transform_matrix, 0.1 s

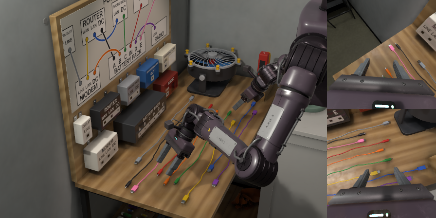R 391 -313 92, 56 -11 -82, -19 -98 0, 71. L 483 248 113, 37 44 -82, 77 -64 0, 68. Base. Camera -75 1396 1085, 38 -78 -50, -90 -43 -1
right matrix: 0.805 -0.195 0.560 0.391 -0.160 -0.981 -0.111 -0.313 0.571 0.000 -0.821 0.092; gripper: 0.071
left matrix: 0.523 0.769 0.368 0.483 0.631 -0.639 0.439 0.248 0.573 0.003 -0.819 0.113; gripper: 0.068
base: 0.000 0.000 0.000

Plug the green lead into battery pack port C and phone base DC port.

right matrix: 0.771 -0.346 0.535 0.398 -0.284 -0.938 -0.197 -0.318 0.570 0.000 -0.822 0.091; gripper: 0.031
left matrix: 0.478 0.812 0.336 0.480 0.666 -0.584 0.465 0.239 0.573 0.001 -0.819 0.108; gripper: 0.028
